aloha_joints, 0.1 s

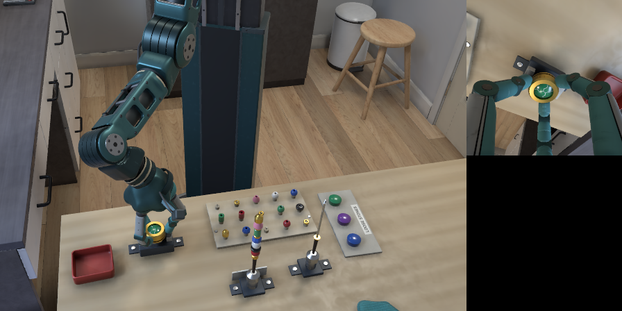R joints 11 26 54 33 -103 57, 481 -17 56, 0 0 -100, 39 -92 0, 38, tips 0 -28 152, 23 13 152, -24 14 152. Torso joints 820. Base. Camera 1094 245 835, -74 -13 -66, -19 98 3
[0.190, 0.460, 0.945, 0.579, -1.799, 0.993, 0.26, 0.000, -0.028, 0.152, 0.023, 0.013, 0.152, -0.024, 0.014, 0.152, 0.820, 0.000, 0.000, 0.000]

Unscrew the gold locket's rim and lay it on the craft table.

[0.138, 0.569, 0.754, 0.371, -1.916, 0.574, 0.16, 0.000, -0.015, 0.147, 0.007, 0.004, 0.145, -0.007, 0.004, 0.144, 0.820, 0.000, 0.000, 0.000]
